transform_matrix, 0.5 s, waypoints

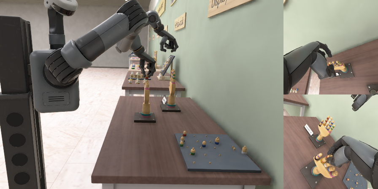R 506 143 996, -1 2 -100, 99 12 -1, 8, tips 17 35 123, 25 60 124, 6 59 124, -13 42 56. L 659 196 1123, 0 0 -100, -100 -3 0, 14, tips 17 -25 107, 26 -68 110, 6 -44 75, -13 -40 67. Base. Camera 130 -974 1156, 29 93 -23, 96 -29 3
right matrix: -0.119 0.993 -0.012 0.506 0.993 0.119 0.017 0.143 0.018 -0.010 -1.000 0.996; gripper: 0.008; thumb: 0.017 0.035 0.123; index: 0.025 0.060 0.124; middle: 0.006 0.059 0.124; ring: -0.013 0.042 0.056
left matrix: 0.032 -0.999 0.000 0.659 -0.999 -0.032 0.000 0.196 0.000 0.000 -1.000 1.123; gripper: 0.014; thumb: 0.017 -0.025 0.107; index: 0.026 -0.068 0.110; middle: 0.006 -0.044 0.075; ring: -0.013 -0.040 0.067
base: 0.000 0.000 0.000

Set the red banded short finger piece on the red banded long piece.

right matrix: -0.119 0.993 -0.013 0.507 0.993 0.119 0.016 0.143 0.018 -0.011 -1.000 0.988; gripper: 0.000; thumb: 0.018 0.047 0.120; index: 0.025 0.054 0.123; middle: 0.006 0.053 0.122; ring: -0.013 0.043 0.056
left index: 0.026 -0.067 0.109; ring: -0.013 -0.041 0.066
